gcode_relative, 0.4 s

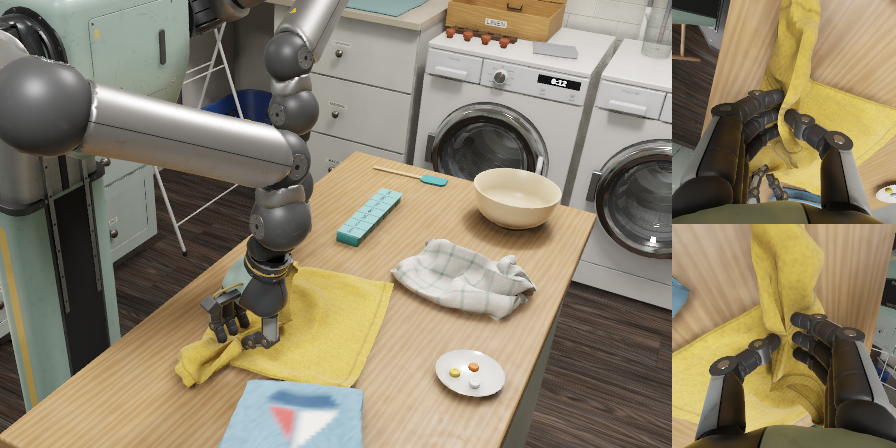R 456 -182 27, -30 7 -95, -93 20 31, 12, tips 0 -13 142, 23 16 146, 0 16 146, -23 17 146. L 399 14 67, -7 -5 -100, 90 42 -8, 2, tips 0 9 143, 23 -9 145, 0 -11 146, -23 -8 146. Base. Camera 926 -889 708, -37 79 -50, 89 45 6

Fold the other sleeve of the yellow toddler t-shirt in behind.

T1 G91 G1 X0.0 Y0.0 Z0.0 A0.0 B0.0 C0.0 S0.3
T1 M100 (thumb) 0.0 4.7 -1.2
T1 M100 (index) 0.0 -4.5 -1.0
T1 M100 (middle) 0.0 -5.6 -0.6
T1 M100 (ring) 0.0 -4.4 -0.6
T2 G91 G1 X0.0 Y0.0 Z0.0 A0.0 B0.0 C0.0 S0.0
